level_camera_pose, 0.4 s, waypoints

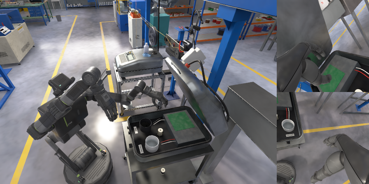R -174 582 569, -26 95 16, 81 31 -50, 96, tips 15 -12 123, 21 106 124, 4 106 125, -13 107 122, -28 104 102. L 168 797 828, 39 91 -13, -86 41 31, 55, tips 14 -12 124, 23 -81 125, 6 -81 125, -10 -40 66, -21 -39 59. Camera 1710, -1 62 78, 100 1 0
R456645392474595516581531450096t500500500i500500500m500500500r500500500l500500500 L542699457539591487414541531055t500500500i500500500m500500500r500500500l500500500

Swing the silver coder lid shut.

L540658457572568490433573511055t500501500r500499499
